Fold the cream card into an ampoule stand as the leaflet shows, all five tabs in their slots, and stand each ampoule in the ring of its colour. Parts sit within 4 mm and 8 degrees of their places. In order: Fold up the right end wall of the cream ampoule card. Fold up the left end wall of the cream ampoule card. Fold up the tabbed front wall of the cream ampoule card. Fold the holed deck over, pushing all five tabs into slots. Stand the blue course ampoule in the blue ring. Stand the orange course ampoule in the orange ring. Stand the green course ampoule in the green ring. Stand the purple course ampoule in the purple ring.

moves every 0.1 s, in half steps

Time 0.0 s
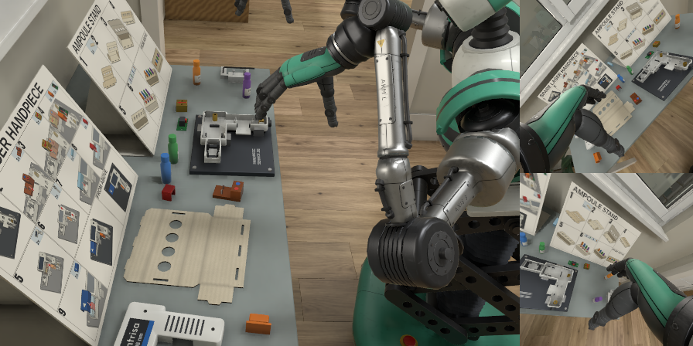C540 R508612525500600501403500525096t515488623i521606624m504606625r487607622l472604602e572620568 L523617429501600500597499474096t515512623i521394624m504394625r487393622l472396602e561630366

hold
B500503500
B499511500
L500500498 B498523500
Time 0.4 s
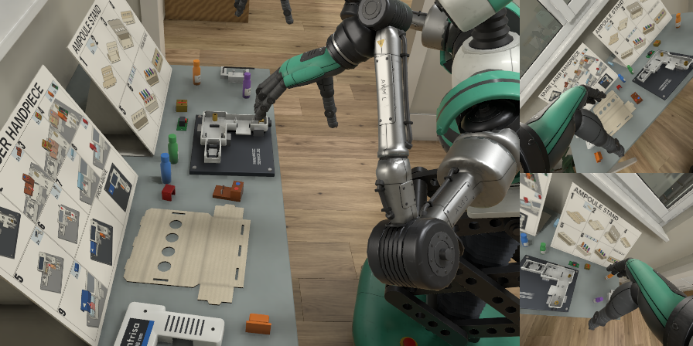C540 R508612523500600500403500526096t515488623i521606624m504606625r487607622l472604602e571620566 L522617427501600499597499474096t515512623i521394624m504394625r487393622l472396602e561630364

R499498492 B497534500
B497544500
B497551500
B496556499
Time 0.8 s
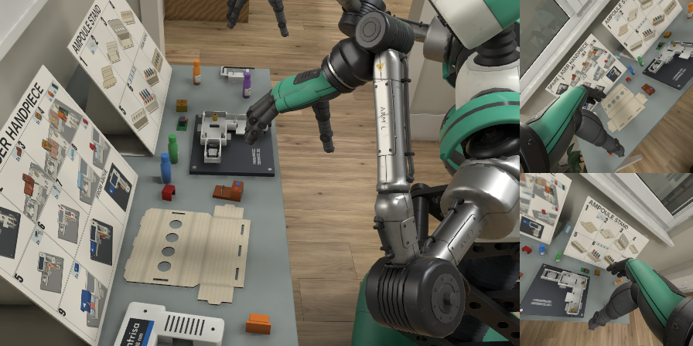C540 R504612504500600501403500525096t515488623i521606624m504606625r487607622l472604602e568620550 L519617408501600500597499474096t515512623i521394624m504394625r487393622l472396602e557630347

B496559499
B496560499
B496557500
B496552500
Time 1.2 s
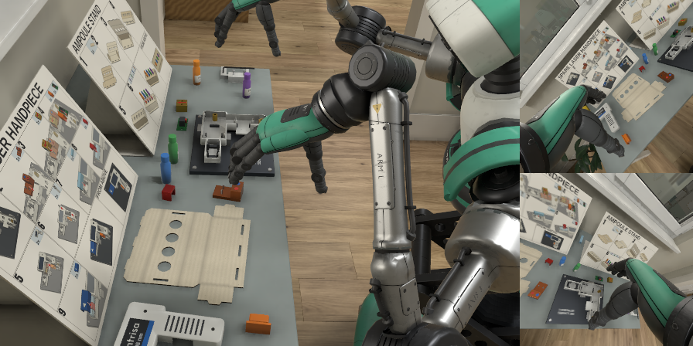C540 R500612480500600501403500526096t515488623i521606624m504606625r487607622l472604602e564620526 L514618384501600500596499474096t515512623i521394624m504394625r487393622l472396602e553630324

B497544500
B497535500
B498524500
B499513500
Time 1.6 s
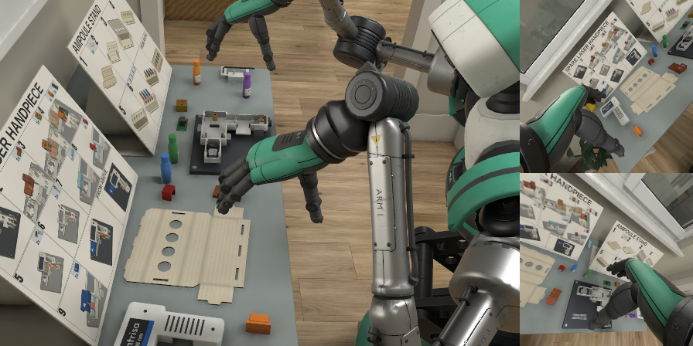C540 R498612467500600501403500526096t515488623i521606624m504606625r487607622l472604602e561620511 L512618371501600500596499474096t515512623i521394624m504394625r487393622l472396602e550630309

hold
hold
hold
hold
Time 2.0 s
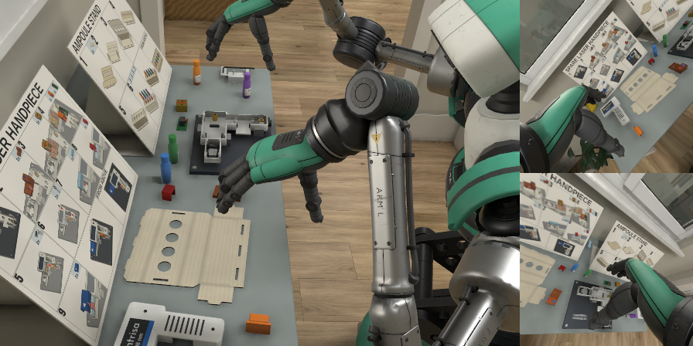C540 R498612468500600501403500526096t515488623i521606624m504606625r487607622l472604602e561620510 L512617371501600500596499474096t515512623i521394624m504394625r487393622l472396602e550630308

hold
hold
hold
hold
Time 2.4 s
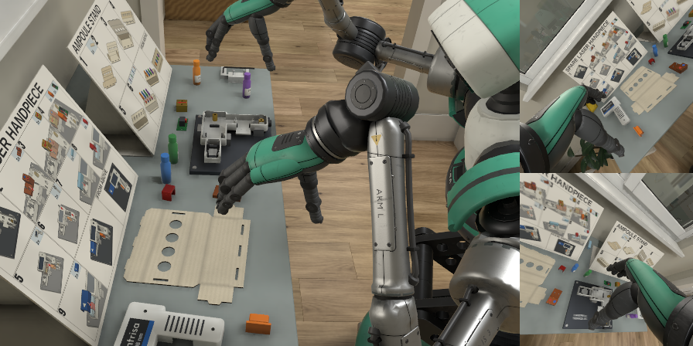C540 R498612467500600501403500526096t515488623i521606624m504606625r487607622l472604602e561620510 L512617371501600500596499474096t515512623i521394624m504394625r487393622l472396602e550630308

Li499500500m500510500r500504501
Li497500500m500534493r500524499l501512505
Li495500500m501555471r501558481l504543504
Li495500500m502549457r502559455l507563480
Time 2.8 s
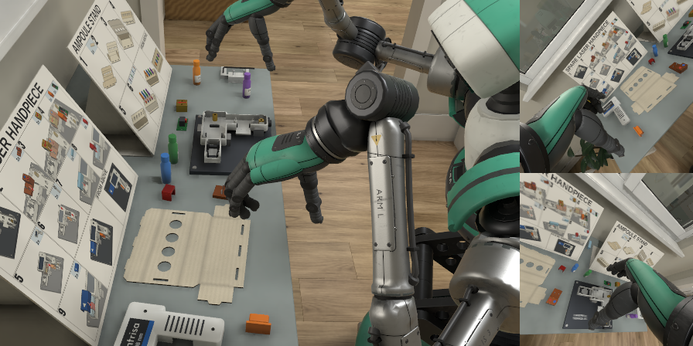C540 R498612467500600501403500526096t515488623i521606624m504606625r487607622l472604602e561620510 L512617371501600500596499474079t515512623i517395624m505441608r488438613l474425609e550630308

Lm502527462r503538450l506550456
Lr502511468l503522458
Lm500503492l500502476
Lm500500495l500499494
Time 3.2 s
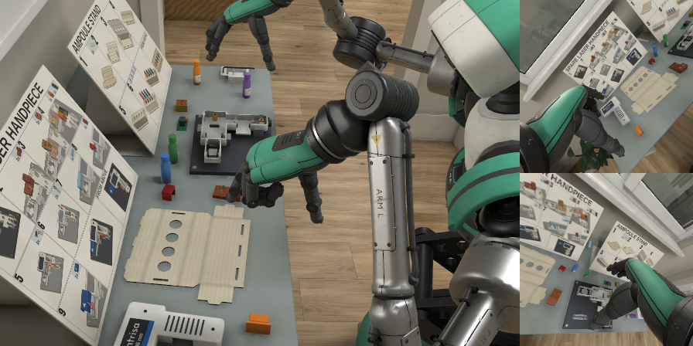C540 R498612467500600501403500526096t515488623i521606624m504606625r487607622l472604602e561620510 L512617371501600500596499474071t515512623i515395624m506457578r490461571l478462562e550630308

Lm500500496r500499495l500499496
hold
Rm500497500 Lm500500499
Ri498500500m500480498r500487501l500497502
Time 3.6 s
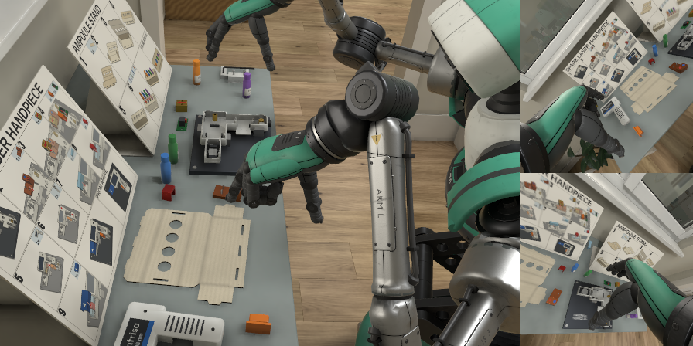C540 R498612467500600501403500526096t515488623i521606624m504604625r487606622l472604602e561620510 L512617371501600500596499474071t515512623i515395624m506457575r490460566l478461560e550630308

Ri496500500m501453483r500460494l502476507
Ri495500500m502444459r502439468l506444494
Rm502461454r503449451l507439465
Ri498500500m501485467r502476453l504462454
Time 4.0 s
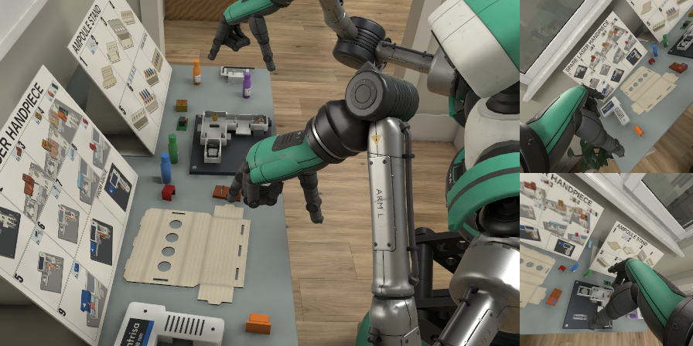C540 R498612467500600501403500526072t515488623i516604624m506545582r490541583l478540584e561620510 L512617371501600500596499474071t515512623i515395624m506457574r490460566l478461560e550630308

Rr501496474l501491465
Rl500500488
Rr500500498l501500498
Rr500500499l501500498
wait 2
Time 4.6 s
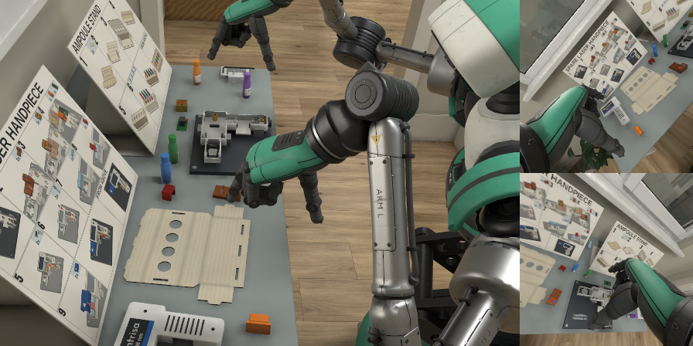C540 R498612467500600501403500526072t515488623i516605624m506544575r490540566l479538561e561620510 L512617371501600500596499474071t515512623i515395624m506457574r490460566l478461560e550630308

hold
Rl500501499
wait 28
R504508496500490500500t500501500i500499500e509500513 L497508508500508500500t500499500i500501500e509496491
R507518491498482502500t500507502i500493502m501500499r500500499l500500499e518502525 L493518517500516500500t500497501i500503501e519492483
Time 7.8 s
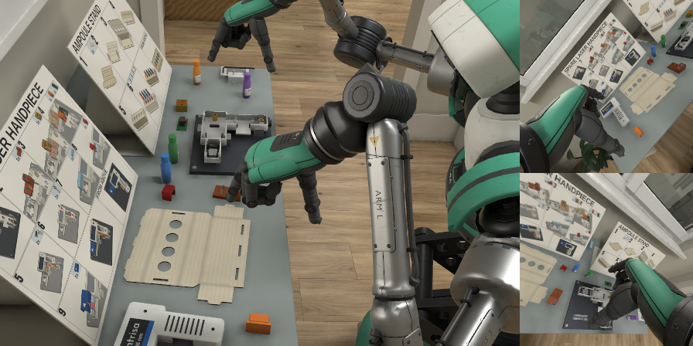C540 R498613467500600501402500521071t515489623i516604624m506544575r490540566l479539560e561620511 L511619372501600500595499470070t515511623i515395624m506457574r490460566l478461560e550630307

R511526487498474502500t500502500i500499500r500499500l500499500e524504532 L492526525500522500500i500502501e525490480
R511528485498470502500t500505501i500496501e524508532 L490528529500526500500t500497501i500503501e521494484
R511530485498466502500t500505501i500494501r500500501l501500500e522516528 L488530531500530500500e512504493
R511532485498466502500t500504501i500495501m500500501 L486534531500530500500t500496501i500504501e500518502
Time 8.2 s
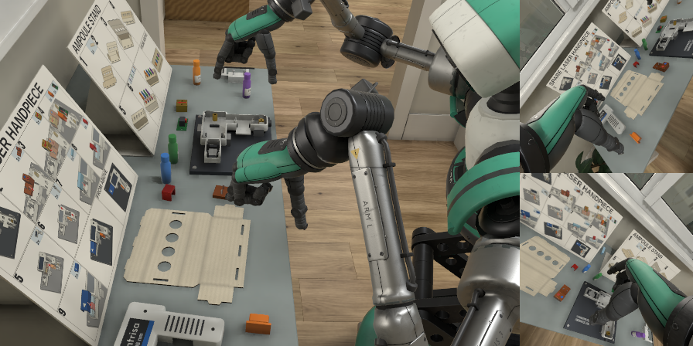C540 R500619464498600500400498500061t515495625i516597626m507544574r490540566l479539560e566622517 L509625378501600499588499453065t515508624i515399625m506457574r490460566l478461560e554628305

R511532485496468502500t500505501i500495501 L484534533502530502500t500495501i500505501m500500499
R511530485496468502500t500514502i500487502m500500498r500500498l500500498 L486534533502530502500t500498500i500503500m500499500
R511532485498468502500t500503499i500497499m499500500r500500499l500500501 L486532531500530500500t500498501i500504501m500500499
R511532485498466504500r500500501l500500501 L486532531500530500500t500489502i500512502m500500498r500500498l501500498
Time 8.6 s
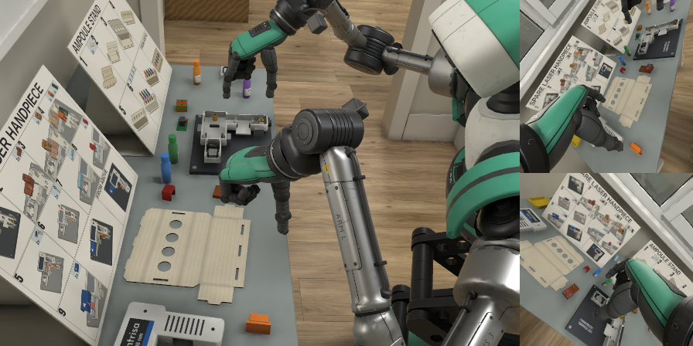C540 R502626460497600498403496477049t515503625i516589626m506544573r490540565l479539559e569628520 L506632384501600499576499435059t515504625i515404626m506456574r490460566l478461560e552633307

R511532485498466502500t500496498i500503498m500500501r500500501l500500501 L486532531500530500500t500497500i500502500m500500501r499500500l501500500
R511532485498468502500t500502499i500496495 L488534531500530500500t500494501i500505501m500500499r500500499l500500499
R511530485496468502500t500506496 L488532533502530502500t500507498i500493498m500500501r500500501l500500501
R511530485496468502500t500510499i500492499r500500499l500500499 L486534531502530502500t500501499i500499499
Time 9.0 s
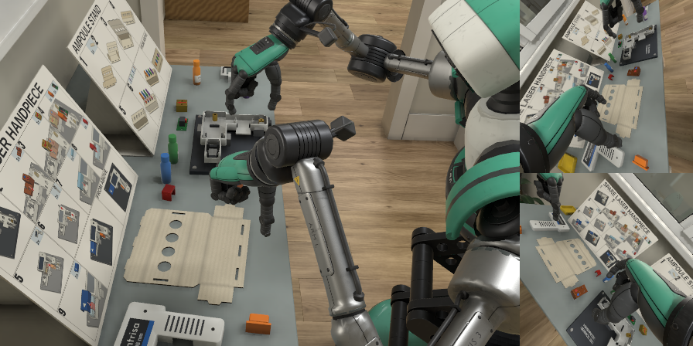C540 R504633457496600496411494455045t515505622i516587621m506544574r490540566l479539560e573634522 L503639391500600500560500420054t515501625i515407626m506456573r490460566l479461559e550639311

R511530485498468502500t501518500i501484499m500500497r500500497l500500498 L486534531500530500500t500502499i500498499m500500501
R511532485498468502500t500500498i500497492m500499500r500501500l501500500 L486534531500530500500t500498499i500503499
R511534485498466502500t499498493i499502492m500500501r500500501l500500501 L488532533500530500500t500497499i500503499
R511532485498466502500t499496489i499506492 L488532531500530500500t500497500i500504498
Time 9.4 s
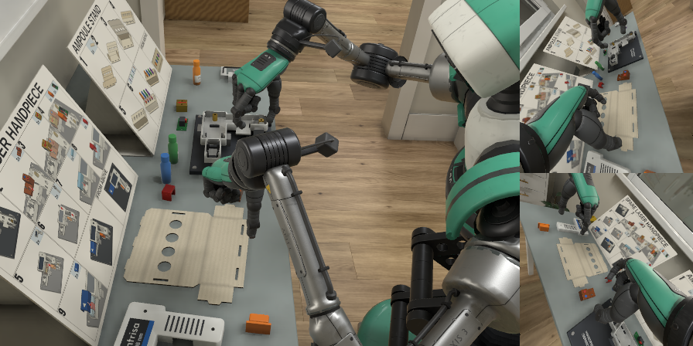C540 R506639454496600494425493435037t515510619i515581615m506543574r490540566l479539559e575639523 L500646398500600499541499409050t516499624i515410625m506456574r490460566l479461559e546643316

R511532485498468502500t499501491i500499492 L486532531500530500500t500496498i500503496
R511532485498468502500t501504492i501496494 L486534531502530502500t500492498i500505500
R511532485496468504500t501505493i501495496 L486544531502530502500t500483500i501515499m500500498r500500498l500500498
R511530483496468502500t501505495i501495499 L488558529500528500500t500499498i500502495m500500501r499500500l500500501
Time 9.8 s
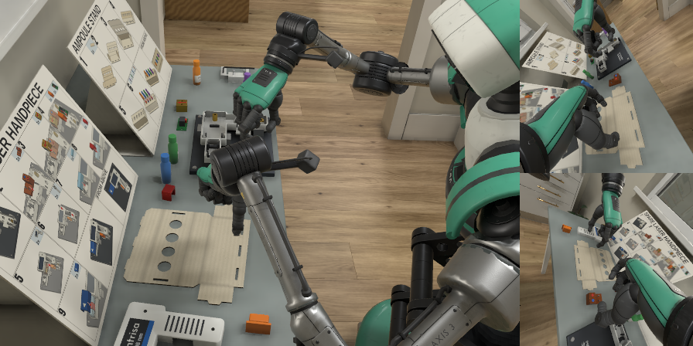C540 R508646451495599491442490419030t516516608i516577608m506544574r490540566l478539560e577644522 L497655404500600500521500402033t515487623i516421623m506456573r490460565l479461559e543648322

R511532485498468502500t500504498i500496500 L491570521500520500500t500500496i500499497m500500501r500500501l500500501
R509530485498468502500t500505499i500495500 L495576512500510500500t500497500i500501500m500500499r500500499l500500499
R509530485498468502500t501505500i500496500 L498572504t499504499i499497498m501500500r501500500l501500500
R509526487498472502500i501496500 L500562502t500502497i500498499m501500500
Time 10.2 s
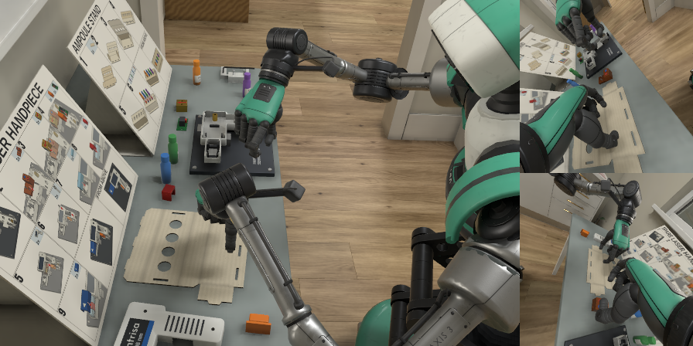C540 R510652448496599489462488408022t516521606i517571608m506544574r490540566l478539560e577648520 L497670406500600500514500401037t515489622i515418620m507456574r490460565l479461559e545653324

R509522489500478502500i500498500 L500546498t500494497i500504499m500500499r500500499l500500499
R506514494500486502500t500502500 L500532500t500501496i500498499m499500500r499500501l500500501
R502506496500492500500t500502500 L500516500t498503498
Rt500501499i501497499m500500499 Lm500500501r500500501l500500501
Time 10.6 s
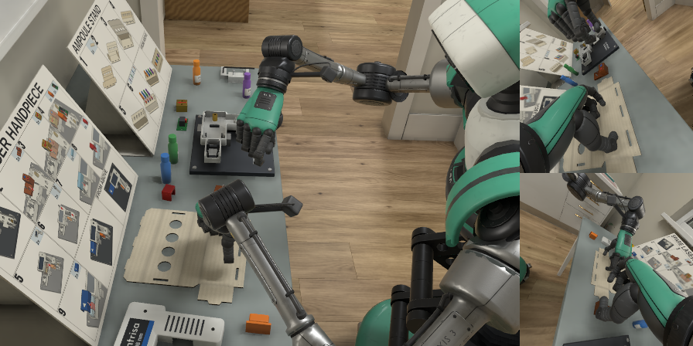C540 R511655447497599489471488405018t517524607i517570608m506544574r490540566l478539560e577649519 L497676406500600500514500401039t514490617i515416618m506456574r490460566l479461560e548655323

Rt500501500i500499500m500499500 Lt500502499
Ri500501500
Lt501500500
Ri500501500
Rm500501500
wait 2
L492512497502502500500
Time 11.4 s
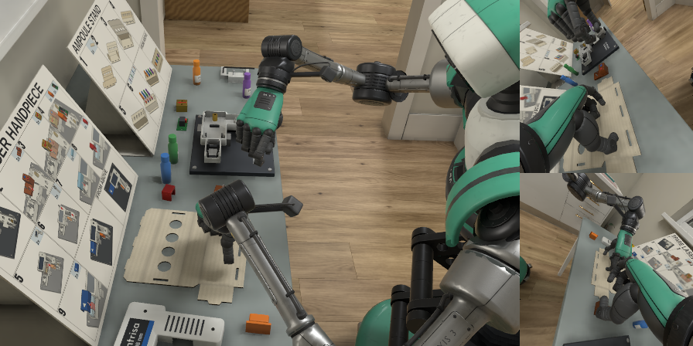C540 R511655447497599489471488405018t517525607i517570607m506544574r490540566l478539560e577649519 L497676406500600500514500401040t515491617i515415618m506456574r490460566l478461560e548655323

L481524493504504502500
L481528493
L490524497
L496520498
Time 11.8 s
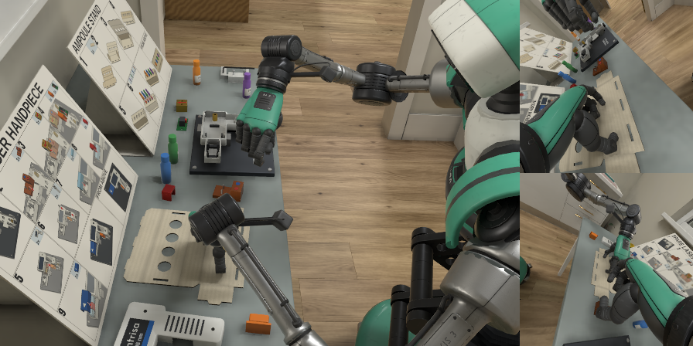C540 R511655447497599489471488405018t517525607i517570607m506544574r490540566l478539560e577649519 L493682405500600502512502401041t515491617i515415618m506456574r490460566l478461560e549656323

L500516500
L500510500
L500510500
hold
hold
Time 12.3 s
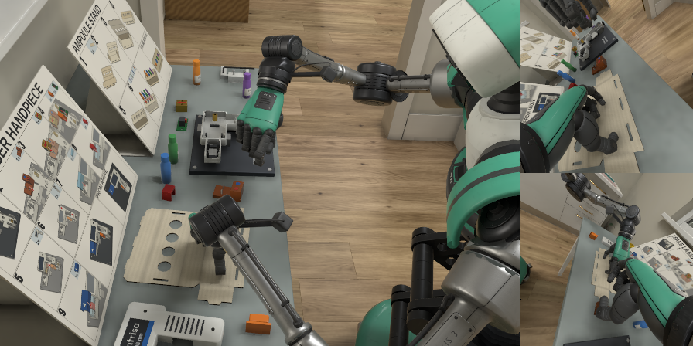C540 R511655447497599489471488405018t517525607i517570607m506544574r490540566l478539560e577649519 L493682405499600501512501401040t515491617i515415618m506456574r490460566l478461560e549657323

hold
Lt500501501
hold
Lt499501501
hold
Lt499502501
hold
L506508500504502498500
L512508499
L520508499502504500500
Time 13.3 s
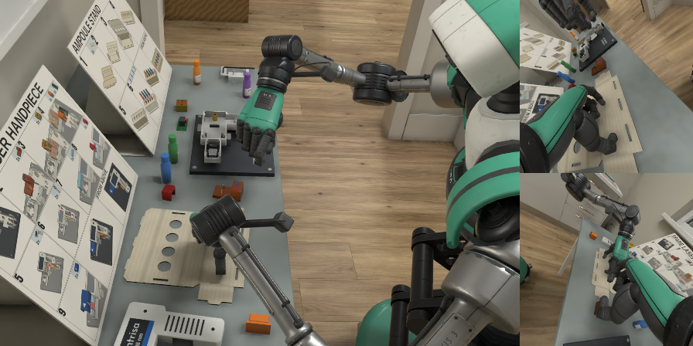C540 R511655447497599489471488405018t517525607i517570607m506544574r490540566l478539560e577649519 L494682405499600501512502401040t512491617i515415618m506456574r490460566l478461560e549657323

L526508500502506500500
L532508502502508498500t504502501
L532508506502506498500t506502500
L531508508502506498500t507502500
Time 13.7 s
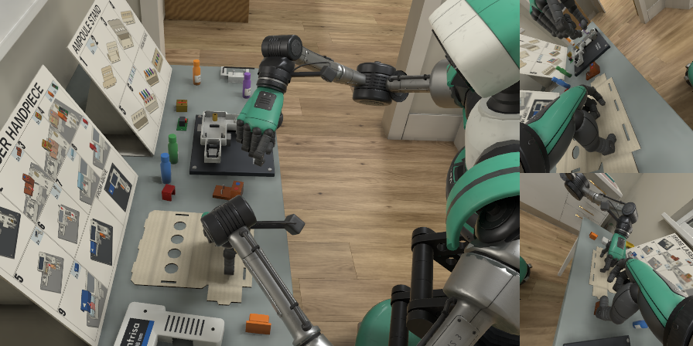C540 R511655447497599489471488405018t517525607i517570607m506544574r490540566l478539560e577649519 L499682406499600501507501400041t511492617i515415618m506456574r490460566l478461560e551657321

R500500500 L529508512502506498500t508501500
L525508512
L521508511502502498500t506501501
L513508507502502498500
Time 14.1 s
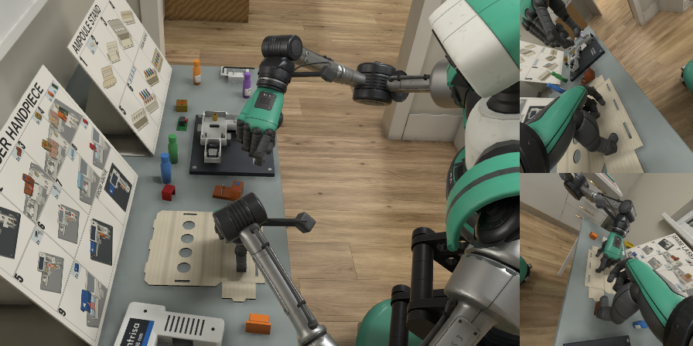C540 R511655447497599489471488405018t517525607i517570607m506544574r490540566l478539560e577649519 L504682408499600501504501400041t515492617i515415618m506456574r490460566l478461560e552657320

Lt505501501
Lt505500500
hold
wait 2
Lt505499500
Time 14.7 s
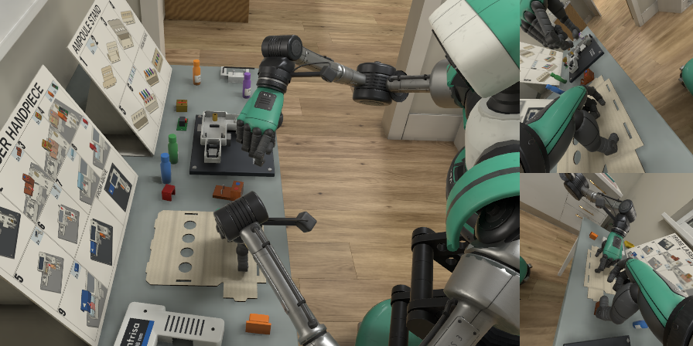C540 R511655447497599489471488405018t517525607i517570607m506544574r490540566l478539560e577649519 L504682408499600501503501400042t515492617i515415618m506456574r490460566l478461560e552657321

hold
Lt504499500
hold
hold
L502510502496500498500
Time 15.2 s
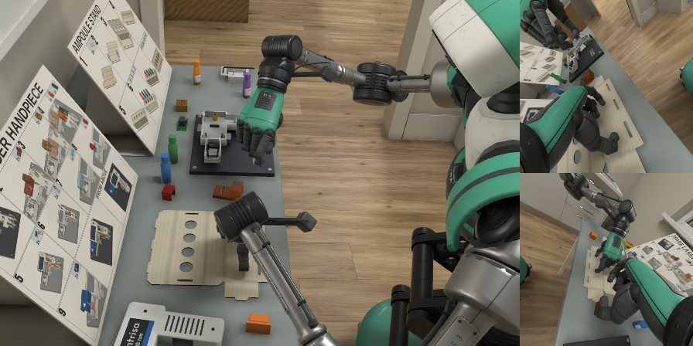C540 R511655447497599489471488405018t517525607i517570607m506544574r490540566l478539560e577649519 L504682408499600501503501400041t517492617i515415618m506456574r490460566l478461560e552657321

L502510502490500499500t502500501
L504510500
L504510496496504498500t499500500
L508510495498510498500t497500500i500499501
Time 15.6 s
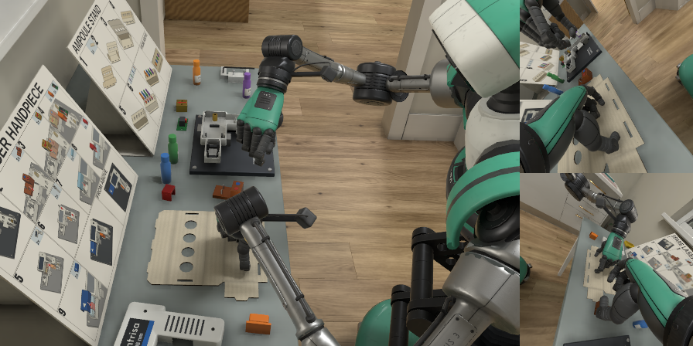C540 R511655447497599489471488405018t517525607i517570607m506544574r490540566l478539560e577649519 L505682408499600498501498400041t518491617i514415617m506456574r490460566l478461560e550657322

L510510495498514498500
L512510497498514498500t498500500
L510510497496516498500t498500500i502500502
L510510499496516500500
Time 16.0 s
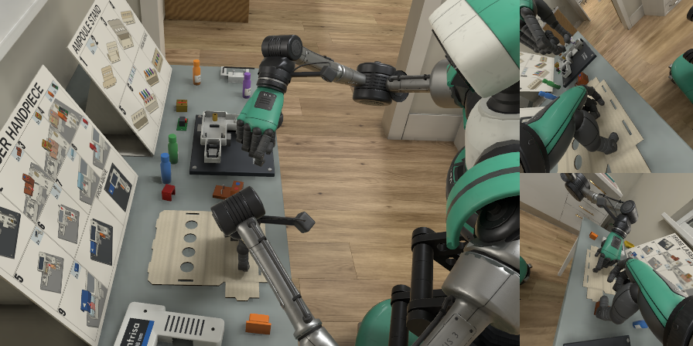C540 R511655447497599489471488405018t517525607i517570607m506544574r490540566l478539560e577649519 L506682408499600498492498400041t515491617i514414617m506456574r490460566l478461560e550657322

L510510501496514500500i503500502
L510512503496510498500
Li503500501
hold
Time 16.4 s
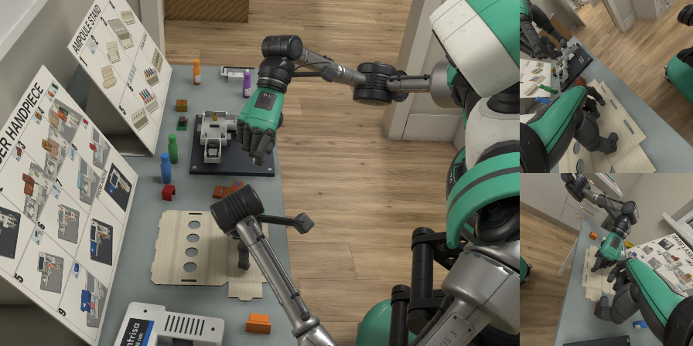C540 R511655447497599489471488405018t517525607i517570607m506544574r490540566l478539560e577649519 L507682408499600498487498401040t515491617i515416618m506456574r490460566l478461560e549657323

L504512500
hold
Li502498502
hold
hold
Li501497502
Li501497501
Lt501500500i501496501
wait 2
L504506498i501496501
L504502500
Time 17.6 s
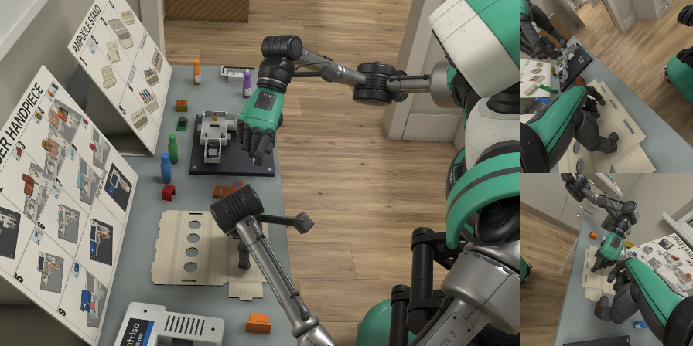C540 R511655447497599489471488405018t517525607i517570607m506544574r490540566l478539560e577649519 L507682408499600498487498401040t515491617i515415618m506456574r490460566l478461560e549657323

L504496500i501496501
R500500498 L504490500t500499497i500500498
R497510490500496500500 L502482500t500496500i499505500r500500499
R492522478500492500500 L500478498t500491500i500512499m500500497r500500497l501500498
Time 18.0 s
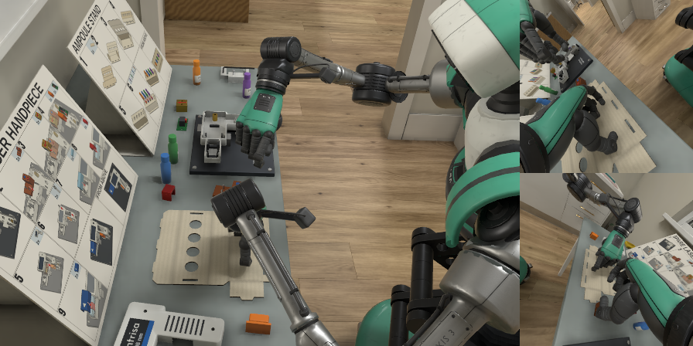C540 R511656445497599489473488405018t517525607i517570607m506544574r490540566l478539560e576650518 L507679408499600496486496401038t515489616i515416618m506456574r490460566l478461560e548657324

R490534469502488500500 L500478496500498500500t500499498i500503497m500500501r499500500l501500500
R487540463502486500500 L497480490502496500500t500498497i500500499m500500501r500500501
R485546461502486500500 L495488482506490500500t500493498i500506499m500500499r500500499l500500499
R485548463500486500500 L492498474508482499500t500500494i500501493m500500501r500500501l500500501
